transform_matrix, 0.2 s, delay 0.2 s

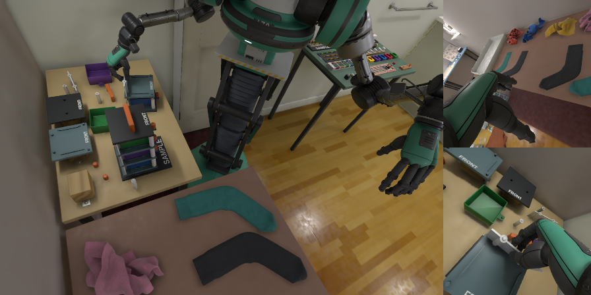R 170 -476 932, -12 17 -98, 61 -76 -21, 0, tips 16 40 125, 24 55 126, 6 52 125, -10 43 56, -22 42 51. L 381 430 1168, 0 0 -100, -100 0 0, 96, tips 15 12 123, 21 -106 124, 4 -106 126, -13 -107 122, -28 -104 102. Base. Camera 825 50 1599, -60 -5 -80, -32 93 18
right matrix: 0.781 0.614 -0.116 0.170 0.624 -0.762 0.172 -0.476 0.017 -0.206 -0.978 0.932; gripper: 0.000; thumb: 0.016 0.040 0.125; index: 0.024 0.055 0.126; middle: 0.006 0.052 0.125; ring: -0.010 0.043 0.056; little: -0.022 0.042 0.051
left matrix: 0.000 -1.000 0.002 0.381 -1.000 0.000 0.001 0.430 -0.001 -0.002 -1.000 1.168; gripper: 0.096; thumb: 0.015 0.012 0.123; index: 0.021 -0.106 0.124; middle: 0.004 -0.106 0.126; ring: -0.013 -0.107 0.122; little: -0.028 -0.104 0.102
base: 0.000 0.000 0.000

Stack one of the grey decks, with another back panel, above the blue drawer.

right matrix: 0.780 0.616 -0.108 0.170 0.625 -0.764 0.158 -0.475 0.015 -0.191 -0.982 0.920; thumb: 0.017 0.060 0.117; index: 0.022 0.046 0.122; middle: 0.005 0.044 0.121; ring: -0.011 0.042 0.056
left matrix: 0.000 -1.000 0.002 0.381 -1.000 0.000 0.001 0.431 -0.001 -0.002 -1.000 1.167
